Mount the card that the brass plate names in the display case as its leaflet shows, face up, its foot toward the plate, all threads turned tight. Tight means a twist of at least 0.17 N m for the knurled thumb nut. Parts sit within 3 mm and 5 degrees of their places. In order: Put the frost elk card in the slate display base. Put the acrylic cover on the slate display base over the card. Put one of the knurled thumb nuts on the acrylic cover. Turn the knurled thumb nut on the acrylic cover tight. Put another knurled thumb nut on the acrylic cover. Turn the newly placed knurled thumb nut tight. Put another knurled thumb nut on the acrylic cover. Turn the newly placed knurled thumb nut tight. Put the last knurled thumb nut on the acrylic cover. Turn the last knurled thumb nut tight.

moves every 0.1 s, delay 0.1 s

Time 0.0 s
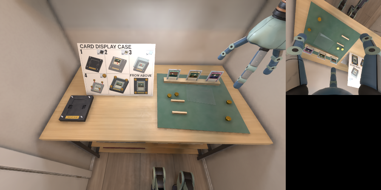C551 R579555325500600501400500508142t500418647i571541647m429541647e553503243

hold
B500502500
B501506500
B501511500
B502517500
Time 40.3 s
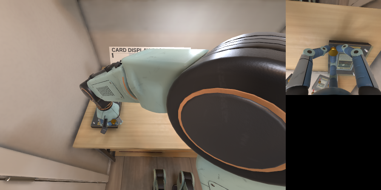C551 R461624312500600500416500554020t500482647i516508646m484509646e520517267

R500500501501556500500
R500500500501555500500
R500501500501556500500
R500500501501555500500
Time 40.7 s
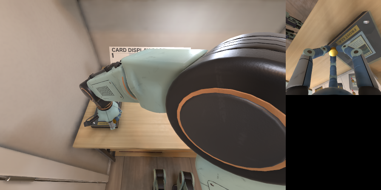C551 R461624312500600500484500599020t500482647i515508646m484509646e521517267

R500500501501555500500
R500501501501556500500
R500501500501555500500
R500500500501555500500
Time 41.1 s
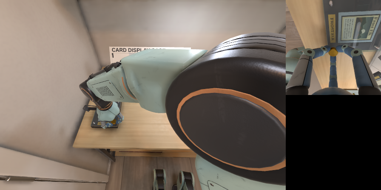C551 R461625312500600501563499577019t500482647i515508646m484509646e520517267

R500500500500555500500
R500501500500555500500
R500501500501555500500
R500500500501551500500
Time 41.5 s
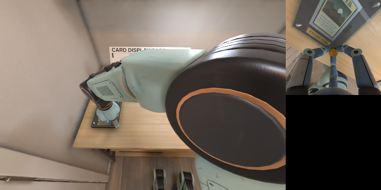C551 R461625312500600500600500504019t500482647i515508646m484509646e520517267

R500500500500531500500
R500501500500511500500
hold
R499500500
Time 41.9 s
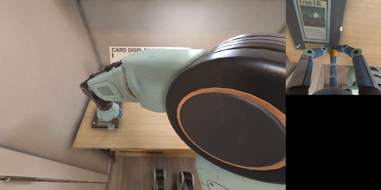C551 R461625312500600500590500456019t500483647i515509646m484509646e521517267

Rt501509496i490495495m507494496
R500501500500498500500t500503499i497498499m503498499
R500501500500493500500t500499500i501500500m499500500
R500500500500474499500t500496500i503501500m497501500
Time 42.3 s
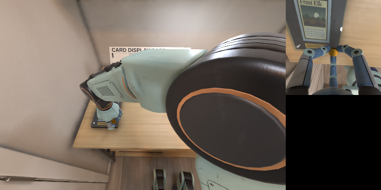C551 R461625312500600500591500459021t500482647i516509647m483509647e520517267

R500501500500455499500t500495500i504502500m496502500
R499501500499447500500
R500500500499445500500m499501500
R500499500500446500500m500501500
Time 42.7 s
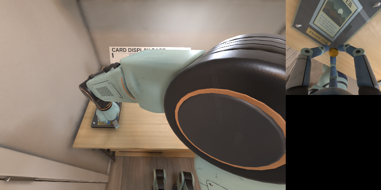C551 R461625312501600500597499524029t500477647i519511647m480511647e520517267

R500499500499445500500
R500500500499445500500
R500500500499445500500
R500500500499444500500
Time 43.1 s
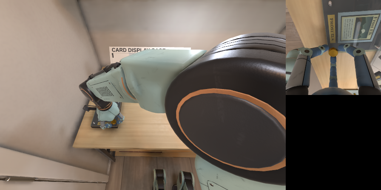C551 R461625312500600501547499588030t500477647i520512647m480511647e520517267

R500500500500444500500
R500500500500446500500
R500500500499445500500
R500500500499444500500
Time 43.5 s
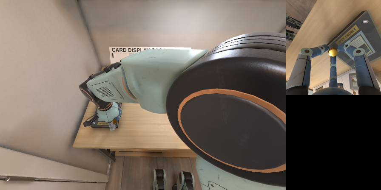C551 R461625312500600501465499594030t500477647i520512647m480511647e521517267

R500500500499445500500
R500500500499445500500
R500500500500445500500
R500500500500445500500
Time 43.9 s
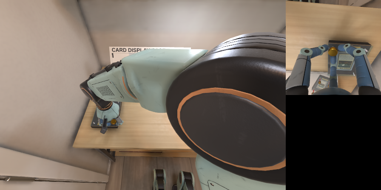C551 R461625312499600500407499536030t500477647i520512647m480511647e521517267

R500500500499445500500
R500500500499445500500
R500500500500445500500
R500499500500445500500
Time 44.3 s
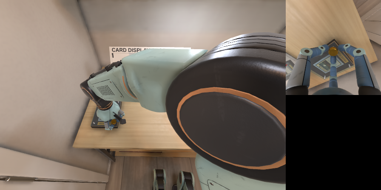C551 R461625312500600500411499454030t500477647i520512647m480511647e521517267

R500499500500445500500
R500500500500445500500
R500500500500445500500
R500500500499445500500
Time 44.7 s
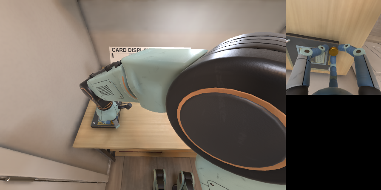C551 R461624312500600500475500403030t500477647i520512647m480511647e521517267

R500500500499444500500
R500500500500445500500
R500500500500449500500
R500500500500468500500
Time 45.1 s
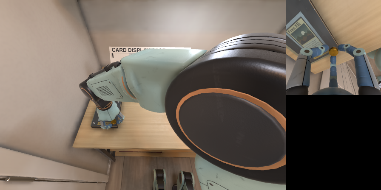C551 R461624312500600500555500417030t500477647i520512647m480511647e520517267

hold
hold
hold
R500500500500502500500t500506500i495497500m509495500
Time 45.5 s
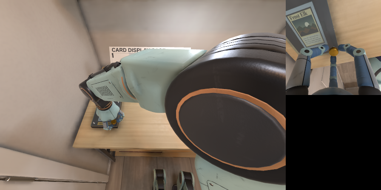C551 R461624312501600500570500428030t500477647i520512647m480511647e520517267

R500500500500507500500
R500500500500525500500t500506500i495497500m505497500
R500500500501545500500t500501499i498499499
R500500501501554500500t500505497i493497496m506495496
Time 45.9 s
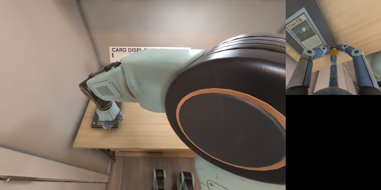C551 R461624312500600500547500412022t500481647i517509648m485510648e520517267

R500501500501554500500t500508496i488495494m511492494
R500500500501555500500t500511495i486493493m514490492
R500500500500555500500
R500500500500554500500
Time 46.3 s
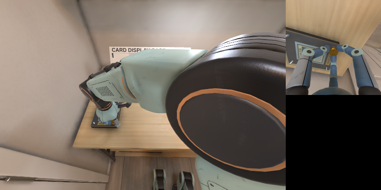C551 R461624312500600500466501406020t500482646i516508646m486509647e520517267

R500500500501555500500i486495494
R500500500501555500500
R500500500500555500500
R500500500500555500500
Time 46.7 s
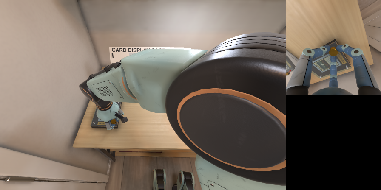C551 R461625312500600500407500462019t500482646i516508646m485509647e520517267

R500500500501556500500
R499500500501555500500
R499500500500554500500
R500500500500556500500
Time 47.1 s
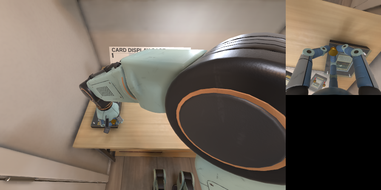C551 R461625312500600500410500544019t500482646i516508646m485509647e520517267

R500500500501556500500
R499500500501555500500
R499500500501555500500
R499500500501555500500
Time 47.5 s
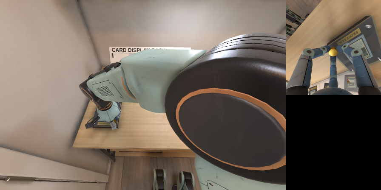C551 R461625312501600500473500596019t500482646i515509646m485509647e520517267

R499500500501555501500
R499500500501555501500
R500500500500555500500
R499500500500556500500i488495494m514490492
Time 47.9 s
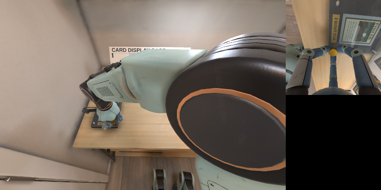C551 R461625312500600500554500584019t500482646i515509646m484509647e520517267

R499500500501555500500
R499500500501555500500
R499500500501555500500
R500500501501555500500
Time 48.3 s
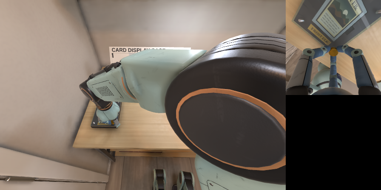C551 R461625312500600500599500515019t500483646i515510647m484509647e520517267

R500500500500550500500
R500500500500532500500
hold
Rt500508497i490494495m512491493
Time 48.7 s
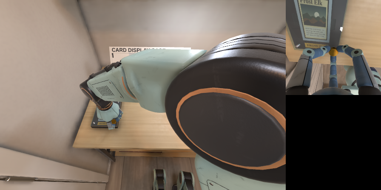C551 R461625312500600500591500458019t500482646i515510647m484509647e520517267

R499500500500500500500t500506497i492495496m510492494
hold
Rt500505498i494497497m508494496
R500500501500498500500t500502500i498499499m503498499
R500500501500493500500t500499500i501500500m499500500
R500500500500475501500t500497500i502501500m497501500
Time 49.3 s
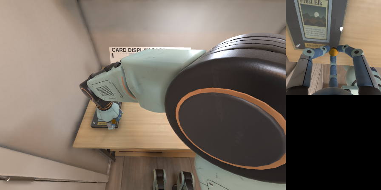C551 R461625312500600500592500460021t500482647i516510647m484509647e520517267

R500500500500455501500t500495500i504502500m496502500
R500500500500447500500t500496500
R500500500500445500500t500498500
R500500500499444500500i501500500m499501499
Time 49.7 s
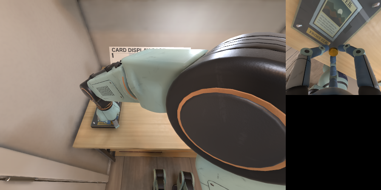C551 R461625312500600500597500525030t500477647i519512647m480511648e521517267

R500500500499445500500
R500500500500445500500
R500500500500445500500
R500500500499446500500
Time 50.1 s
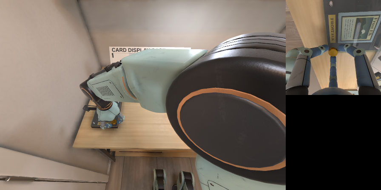C551 R461625312500600500545500589030t500477647i520512647m479511647e521517267

R500500500499445500500
R500500500499445500500
R500500500500445500500
R500500500500446500500
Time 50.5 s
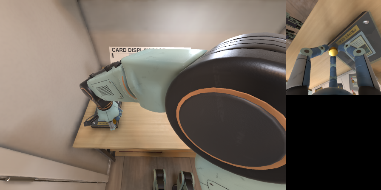C551 R461625312500600500465500594031t500477647i520512647m479511647e520517267

R500500500499444500500
R500500500499445500500
R500500500500445500500
R500500500500445500500
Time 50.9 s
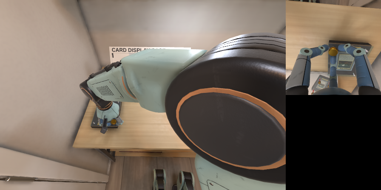C551 R461625312500600500406500535031t500477647i520512647m479511647e520517267

R500500500499446500500
R500500500499445500500
R500500500500445500500
R500500500500445500500
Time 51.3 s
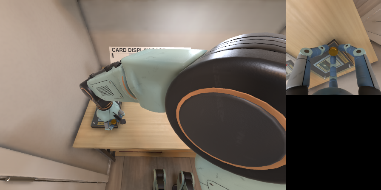C551 R461625312500600500411500454031t500477647i520512647m479511647e520517267

R500500500500445500500
R500500500500445500500
R500499500500445500500
R500499500500445500500
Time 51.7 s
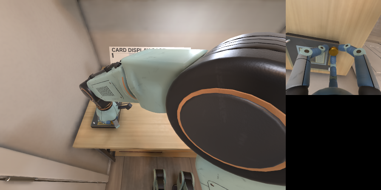C551 R461624312500600501475501403031t500477647i520512647m479511647e521517267

R500500500500445500500
R500500500499445500500
R500500500499449499500
R500500500500468500500
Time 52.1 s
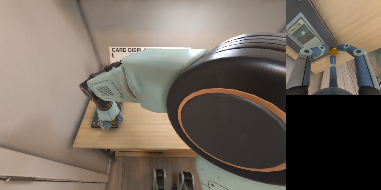C551 R461624312500600500554500416031t500477647i520512647m479511647e521517267

hold
R500500500500498500500
R500500500500500500500
Rt500506500i495497500m505498500
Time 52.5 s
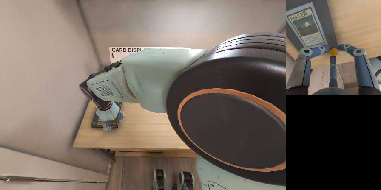C551 R461624312500600501570500428031t500477647i520512647m479511647e521517267

R500500500500502500500t500510500m509495500
R500500500500507500500t500505500i495497500
R500500500500526500500t500499500i499499500m502499500
R501501500500545500500t500504498i493496497m504497497
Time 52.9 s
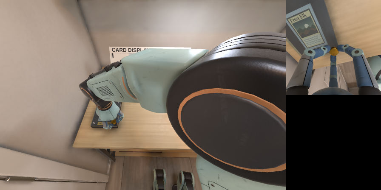C551 R461624312500600501562501421022t500482647i518510648m484509648e521517267

R500501500500553500500t500508496i489495494m508495494
R500500500500554500500t500512495i485493493m512492493
R500500500500555500500i486494493
R500500500500556500500m511492494
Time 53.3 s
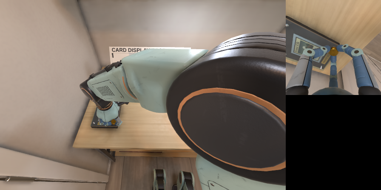C551 R461624312500600500486500401020t500483646i516509647m485509646e521517267

R499500500500555499500
R499500500501555499500
R499500500501555500500
R499500500501555501500
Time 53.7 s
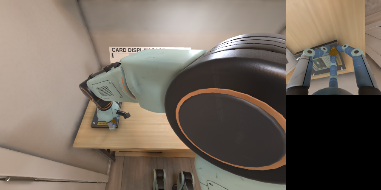C551 R461625312501600500417501444019t500483647i516509647m485509646e520517267

R499500500500555500500
R499500500500555500500
R499500500501555500500
R499500500501556500500
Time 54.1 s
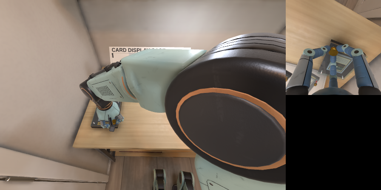C551 R462625312500600500403500525019t500483647i516509646m484509646e520517267

R499500500501555501500
R499500501501555501500
R499500501500555500500
R499500501500554500500
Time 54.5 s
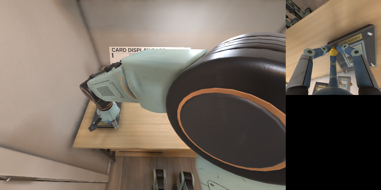C551 R461625312500600500454500589019t500483647i516509646m484508646e520517267

R499500501501555500500
R499500501501556500500
R499500501501556500500
R500500501501554500500
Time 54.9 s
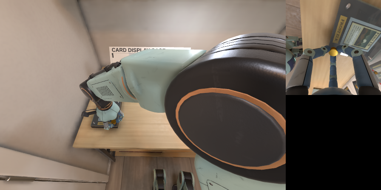C551 R461625312500600500536500593019t500483647i515509646m484508646e520517267

R500500501501554500500t500510495i489494494
R500500500501555500500
R500500500501555500500
R500500501501556500500
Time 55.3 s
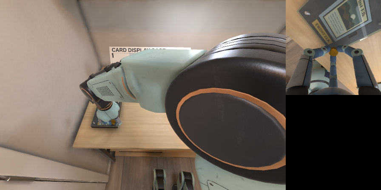C551 R461625312500600500593500536019t500483646i516509646m484509646e520517267

R500500501501555500500
R500500500501551500500
R500500500500531500500
R500500500500511500500
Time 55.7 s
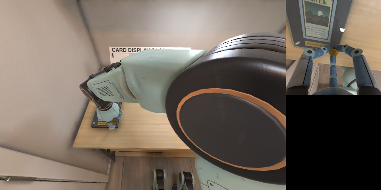C551 R461625312500600501592500461019t500483646i516509646m484509646e520517267

hold
hold
R500500500500498500500t500507497i491495496m509493496
R500500500500493500500t500502499i497498499m503498499
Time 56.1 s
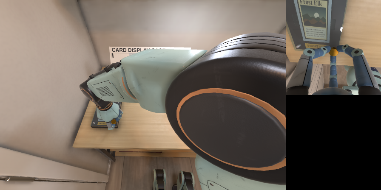C551 R461625312500600500591500458019t500483646i516509646m484509646e520517267

R500500500500474500500t500499500i501500500m499501500
R500500500499455500500t500497500i503501500m498502500
R500500500499447499500t500496500i504502500m497503500
R500500500500445500500
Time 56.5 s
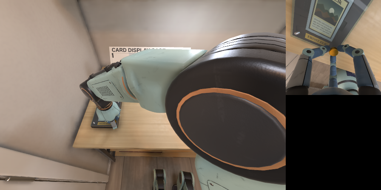C551 R461625312500600500600500505024t500481646i518510647m482510647e520517267

R500500500500445500500t500498500i502501500m498501500
R501500500499445500500t500498500
R500500500499446500500
R500500500499445500500
